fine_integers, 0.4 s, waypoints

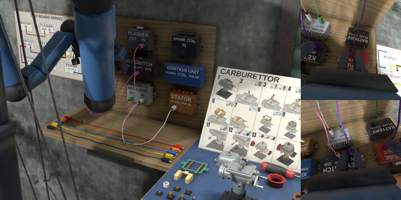R 592 30 245, 65 4 -76, 0 100 6, 21. L 591 162 244, 64 -4 -76, 0 100 -5, 21. Base. Camera -676 -776 677, 83 44 -36, 47 -88 2
59160,2992,24492,306,24385,666,2082,59074,16212,24401,-274,24409,-618,2081,0,0,0

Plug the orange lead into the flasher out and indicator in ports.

45592,-4516,22204,4742,23536,-635,2082,51311,18270,22709,-5369,23880,1325,2081,-4,-2,-1
